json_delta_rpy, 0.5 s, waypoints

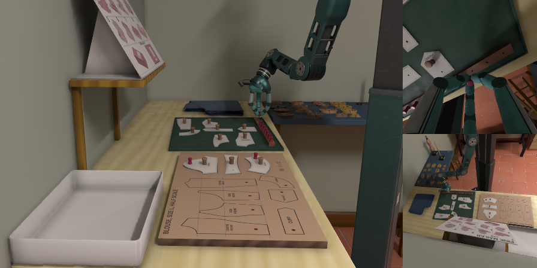R 429 -176 68, 0 0 -100, -49 -87 0, 5, tips 0 -10 152, 10 6 152, -11 6 152. Base. Camera -304 1450 455, 52 -81 -27, -84 -54 0

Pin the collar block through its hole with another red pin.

{"arm": {"position": {"x": -20.4, "y": 124.5, "z": 26.9}, "rotation": {"roll": -0.3, "pitch": 1.8, "yaw": 6.6}, "grip": 0.00, "thumb": {"thumb_x": 0.0, "thumb_y": 7.9, "thumb_z": -4.1}, "index": {"index_x": -10.9, "index_y": -5.9, "index_z": -5.9}, "middle": {"middle_x": 9.9, "middle_y": -5.9, "middle_z": -6.0}}}
